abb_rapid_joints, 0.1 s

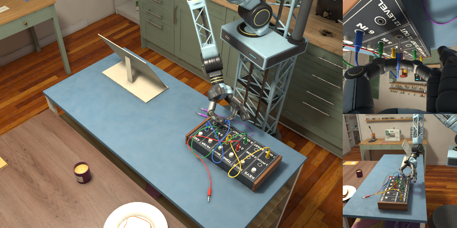R joints 11 44 35 140 -41 -30 -108, 492 347 124, 21 73 -65, -95 32 5, 5, tips 0 -18 158, 30 94 177, 0 10 161, -30 94 176. Torso joints 590. Base. Camera 1332 1197 1325, -38 -60 -70, -84 54 0
MoveAbsJ [10.8,43.8,35.2,140.2,-40.8,-29.9,-108.0], vmax, fine, tool0;
g_MoveTo 5.0;
Set_thumb [0.0,-18.2,158.0];
Set_index [30.3,93.8,176.7];
Set_middle [0.0,10.1,160.7];
Set_ring [-30.3,94.0,176.2];
Set_torso [590.4];
Set_base [0.0,0.0,0.0];

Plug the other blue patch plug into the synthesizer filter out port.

MoveAbsJ [11.2,44.8,35.2,139.8,-41.6,-29.9,-107.7], vmax, fine, tool0;
g_MoveTo 0.0;
Set_thumb [0.0,-10.4,153.4];
Set_middle [0.0,-1.0,154.2];
Set_ring [-30.3,93.5,176.1];
